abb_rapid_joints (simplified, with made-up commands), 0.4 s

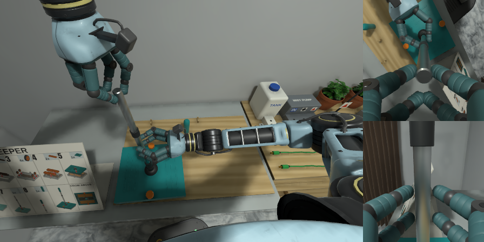R joints 55 53 -94 117 -154 -21 -63, 379 38 261, 17 99 0, 99 -17 0, 20, tips 19 -18 131, 19 18 131, -19 19 131, -19 -19 131. L joints 120 26 -84 96 -60 105 -146, 392 55 481, 0 0 -100, -75 66 0, 12, tips 19 15 130, 19 -14 130, -19 -6 130, -19 5 130. Torso joints 793. Base. Camera 126 -20 685, 59 -16 -79, -26 -97 0
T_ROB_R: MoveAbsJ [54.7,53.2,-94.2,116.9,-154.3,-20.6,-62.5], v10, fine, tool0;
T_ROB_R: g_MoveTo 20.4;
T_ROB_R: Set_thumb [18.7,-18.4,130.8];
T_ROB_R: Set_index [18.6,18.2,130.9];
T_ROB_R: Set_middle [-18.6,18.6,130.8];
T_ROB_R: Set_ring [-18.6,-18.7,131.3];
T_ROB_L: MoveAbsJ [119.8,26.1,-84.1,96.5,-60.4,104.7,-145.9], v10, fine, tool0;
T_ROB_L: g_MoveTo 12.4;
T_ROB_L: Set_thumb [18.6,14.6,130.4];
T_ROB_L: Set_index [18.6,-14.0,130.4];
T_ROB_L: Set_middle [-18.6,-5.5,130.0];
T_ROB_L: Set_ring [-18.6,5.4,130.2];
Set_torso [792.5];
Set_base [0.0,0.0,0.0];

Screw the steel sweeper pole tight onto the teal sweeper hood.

T_ROB_R: Set_thumb [18.7,-18.5,130.8];
T_ROB_R: Set_index [18.6,18.3,130.8];
T_ROB_R: Set_middle [-18.6,18.3,130.8];
T_ROB_R: Set_ring [-18.6,-18.6,130.8];
T_ROB_L: g_MoveTo 0.0;
T_ROB_L: Set_thumb [18.4,5.2,126.8];
T_ROB_L: Set_index [16.6,1.0,124.4];
T_ROB_L: Set_middle [-18.6,7.6,123.0];
T_ROB_L: Set_ring [-18.6,-8.7,122.9];
Set_base [0.0,0.1,0.0];
